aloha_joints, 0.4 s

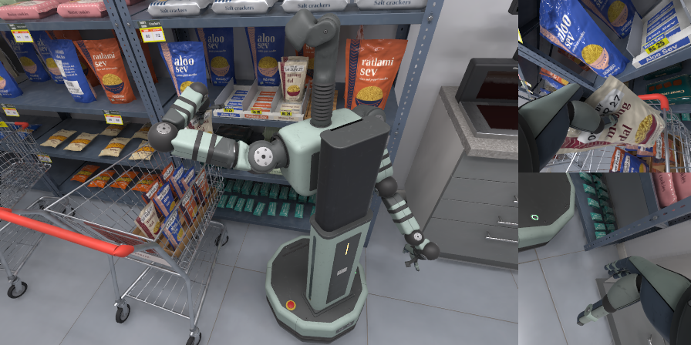R joints -16 12 8 44 17 84 28, -214 -354 447, -19 -13 -97, 94 -30 -15, 81, tips 13 -10 103, 18 89 104, 3 90 105, -11 90 102. L joints 140 64 63 120 69 15 -34, 510 304 1006, 21 2 -98, -97 -8 -21, 6, tips 13 -30 104, 18 -49 105, 4 -47 105, -10 -43 103. Torso joints 638. Base. Camera -583 460 1631, 70 -26 -67, -41 -91 -8
[2.440, 1.118, 1.096, 2.087, 1.211, 0.256, -0.586, 0.07, 0.013, -0.030, 0.104, 0.018, -0.049, 0.105, 0.004, -0.047, 0.105, -0.010, -0.043, 0.103, -0.281, 0.215, 0.146, 0.771, 0.296, 1.474, 0.497, 1.00, 0.013, -0.010, 0.103, 0.018, 0.089, 0.104, 0.003, 0.090, 0.105, -0.011, 0.090, 0.102, 0.638, 0.000, 0.000, 0.000]

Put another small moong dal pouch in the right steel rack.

[2.457, 0.915, 1.183, 2.087, 1.151, 0.132, -0.526, 0.02, 0.013, -0.033, 0.103, 0.018, -0.048, 0.105, 0.004, -0.047, 0.105, -0.010, -0.043, 0.102, -0.282, 0.215, 0.146, 0.766, 0.295, 1.471, 0.496, 1.00, 0.013, -0.010, 0.103, 0.018, 0.089, 0.104, 0.003, 0.090, 0.105, -0.011, 0.090, 0.102, 0.638, 0.000, 0.000, 0.000]
